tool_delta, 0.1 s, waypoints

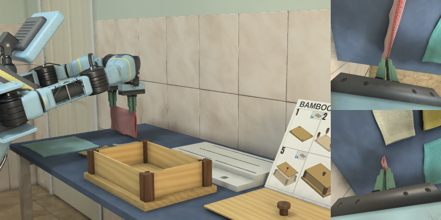R -154 365 2126, 0 100 -1, -85 0 -52, 4. L -259 365 2296, 1 100 0, -85 1 -52, 5. Base. Camera 503, 0 17 99, 100 2 0

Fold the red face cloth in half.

R501522517500500499496 L502525517500500499501 B500500500
